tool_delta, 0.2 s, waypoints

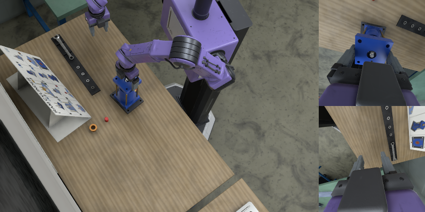R -145 1426 1001, 0 100 0, -89 0 -45, 52. L -12 1491 791, 0 100 0, -69 0 72, 90. Base. Camera 1688, 8 91 41, 100 -9 0

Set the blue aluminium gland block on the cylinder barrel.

R500500500 L500500505500500500490 B500500500
